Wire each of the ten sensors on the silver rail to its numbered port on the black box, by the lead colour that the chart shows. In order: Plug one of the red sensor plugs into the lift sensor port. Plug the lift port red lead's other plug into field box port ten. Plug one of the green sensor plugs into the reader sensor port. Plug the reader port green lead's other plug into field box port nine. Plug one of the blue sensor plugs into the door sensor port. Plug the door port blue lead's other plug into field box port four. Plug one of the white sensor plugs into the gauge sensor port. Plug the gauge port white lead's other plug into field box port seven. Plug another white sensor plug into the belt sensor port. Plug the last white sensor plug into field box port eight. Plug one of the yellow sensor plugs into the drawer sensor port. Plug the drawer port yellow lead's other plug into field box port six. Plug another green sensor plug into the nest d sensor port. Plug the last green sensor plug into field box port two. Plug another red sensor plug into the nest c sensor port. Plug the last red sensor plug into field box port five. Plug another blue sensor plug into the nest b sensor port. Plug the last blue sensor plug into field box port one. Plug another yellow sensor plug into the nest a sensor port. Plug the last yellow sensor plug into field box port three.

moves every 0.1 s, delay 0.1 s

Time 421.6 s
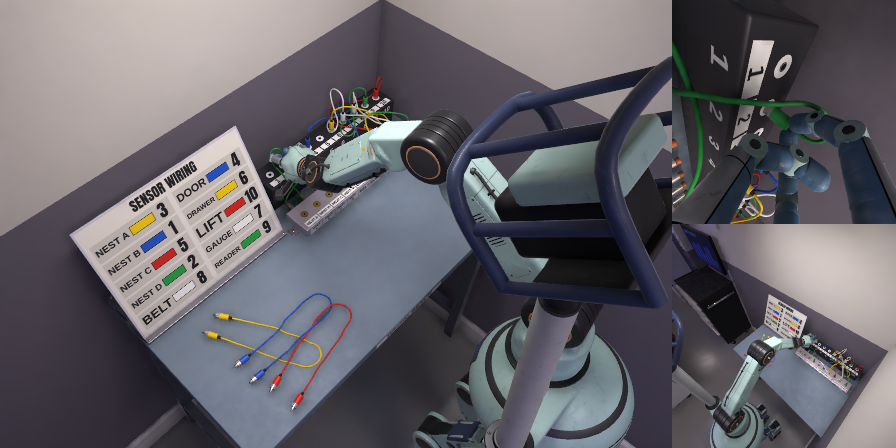C554 R466787509455555570472417548019t500528600i509509644m493509643e544692428

R498499503
R498495503
R499495502
R499496501t500500501
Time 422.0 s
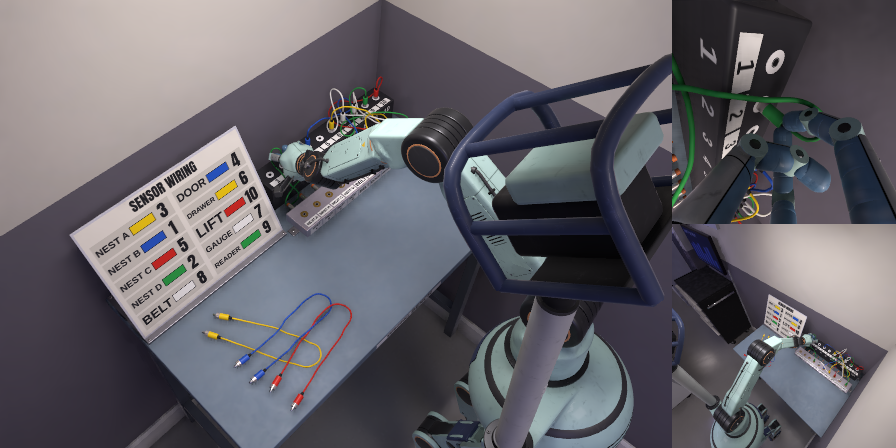C554 R465785510455557569471418549014t500528600i509501643m493502643e545691428

Ri485499492m515497491
R500498500t500500502i486500493m515499492
hold
hold
Ri508505499m492505499
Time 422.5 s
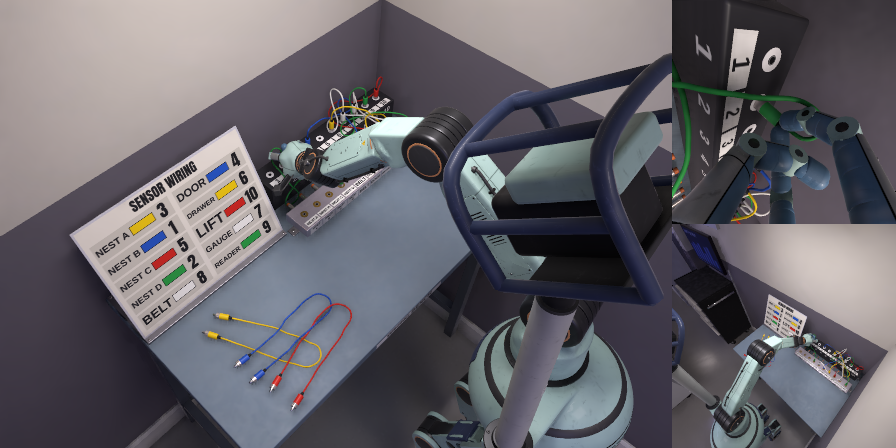C554 R465785510455557569471418549013t500528602i508500642m493500642e545691428

Rt500500498
R500499500
Ri509506503m490506503
Ri503505504m496504504
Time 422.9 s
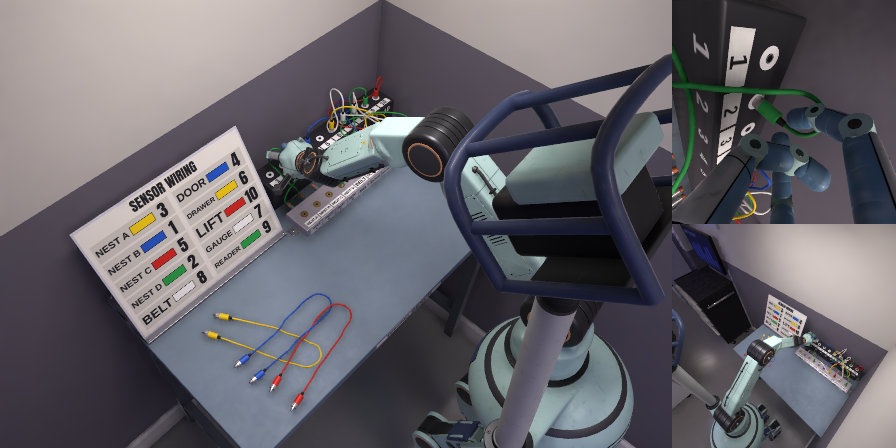C554 R465784510455557569471418549023t500528601i515504641m486504641e545690428

Ri499503504m500503504
Rt500500501i498502503m503501503
Rt500500502i498501503
Rm502500501
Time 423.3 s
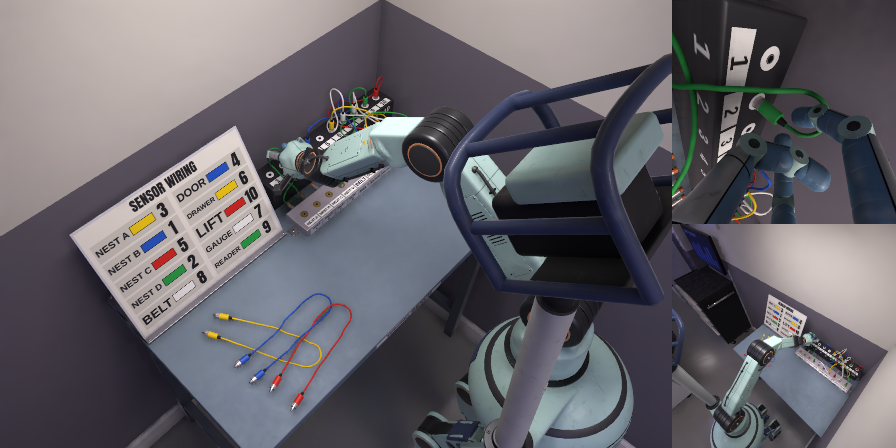C554 R465784510455557569471418549027t500528601i515508645m484508646e545690428

hold
hold
R506495490
R513490478499501500500
R517486466496505500500
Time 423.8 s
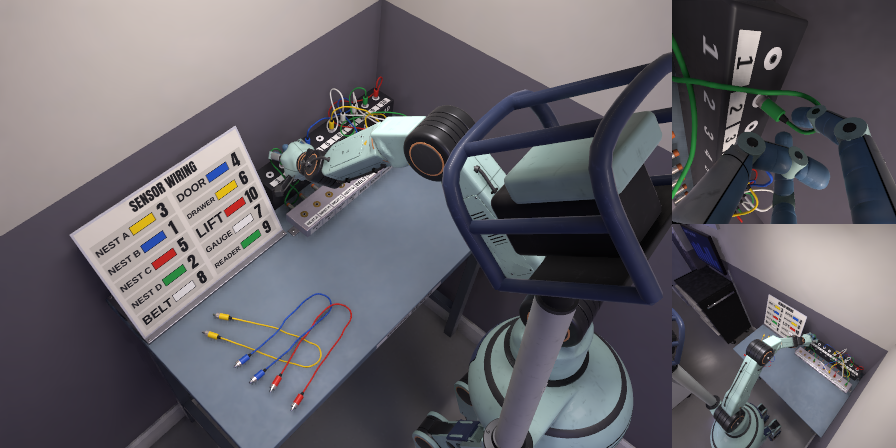C554 R467783507455557569471418549026t500529602i515508647m485508647e546689427

R518488459492509500500
R516492454489511499500
R514496451487511499500
R512499450486510499500
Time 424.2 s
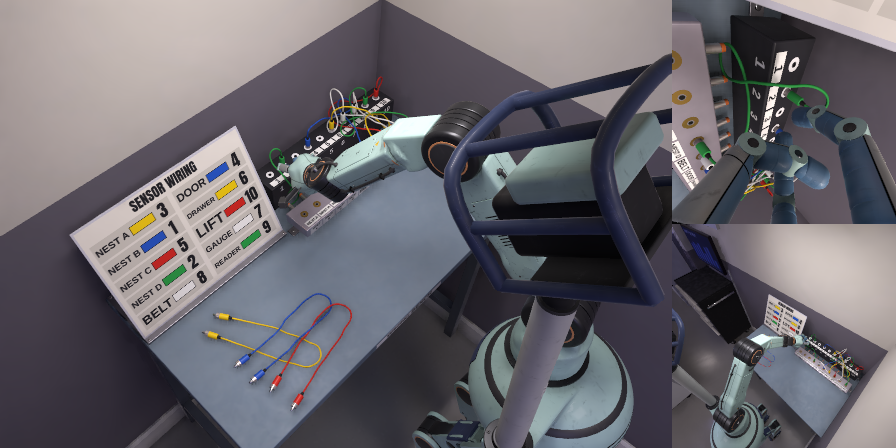C554 R475778489464565566479425562026t500528602i515508647m485508647e551678417

R510500451486509498500
R509502450485508498500
R508503450483508499500
R507503450482508499500
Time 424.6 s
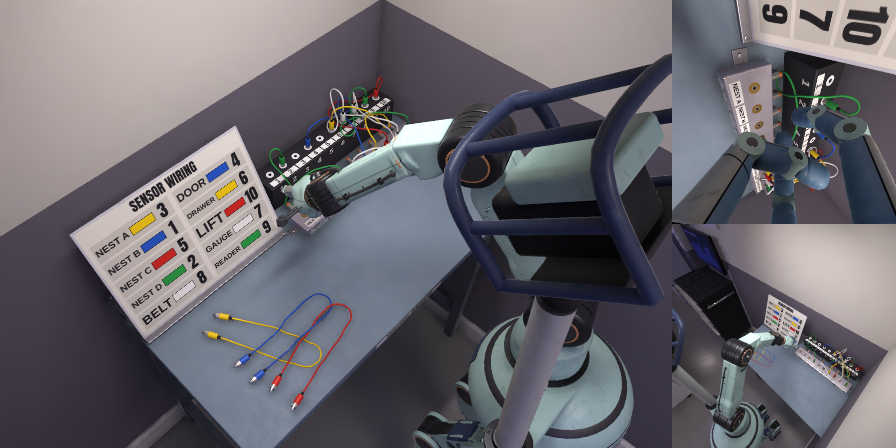C554 R479779469472577557486438577026t500529602i515508647m485508647e555671408

R507504450482507499500
R507505450481506499500
R506506450480506499500
R505507451480506499500
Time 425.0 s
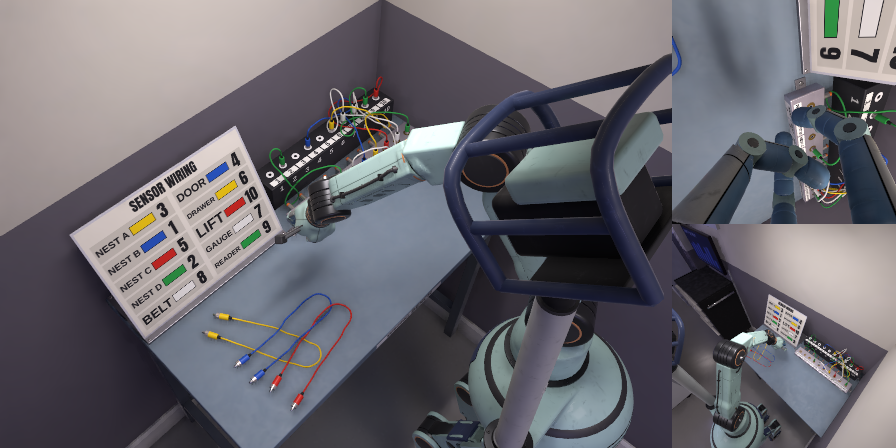C554 R483781447478590538494460591026t500528602i515508647m485508647e559667402

R505507450479506500500
R505507450478506500500
R504508451477506500500
R503509451476507501500
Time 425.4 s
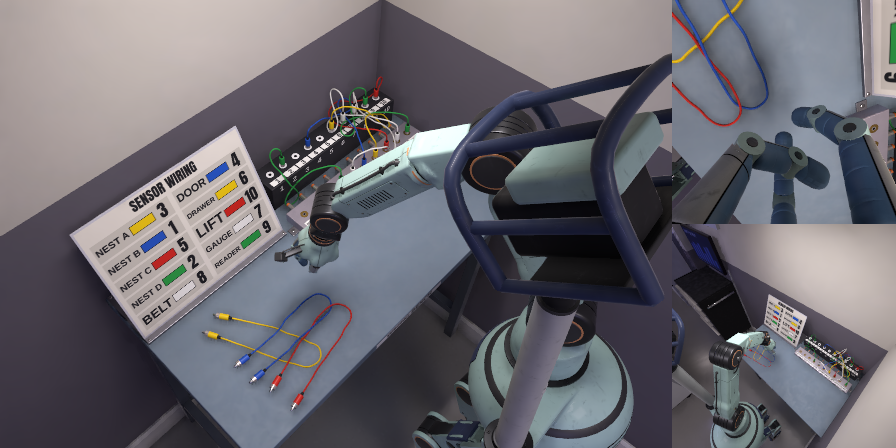C554 R486784423481598509504492600026t500528602i515508647m485508647e560665400

R503510451476508501500
R503511451477508501500
R502512451477508501500
R501513452476509501500
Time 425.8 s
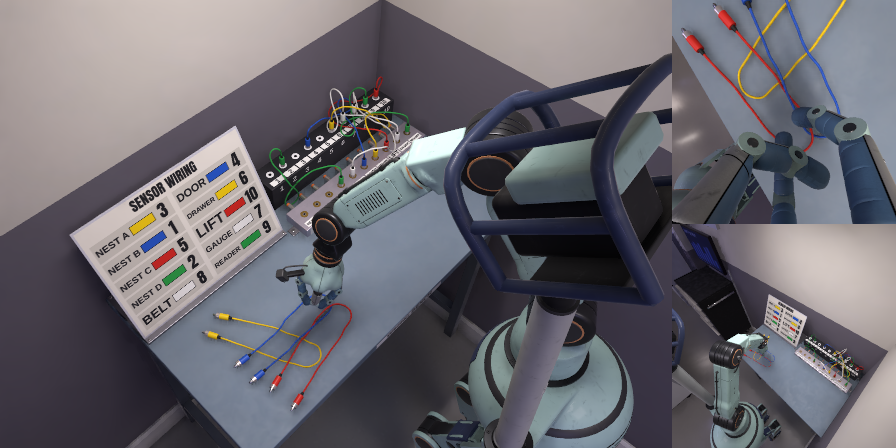C554 R488788403480596482514521597026t500529602i515508647m485508647e559665399

R500515453476510500500
R499518454477512500500
R497520456479513501500
R494522465484512501500
